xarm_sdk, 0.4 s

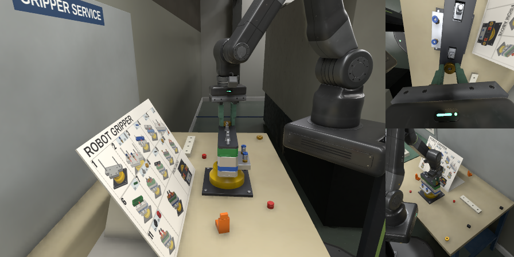R 260 311 963, 0 0 -100, 49 87 0, 26. Base. Camera -294 848 1201, 77 -55 -32, -59 -81 -3
arm.set_servo_cartesian([259.8, 310.8, 963.1, -180.0, 0.1, 150.6])
arm.set_gripper_position(204)
base.move(0.0, 0.0, 0.0)

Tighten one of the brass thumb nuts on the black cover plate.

arm.set_servo_cartesian([260.0, 310.9, 962.6, -179.9, 0.1, 103.1])
arm.set_gripper_position(2)
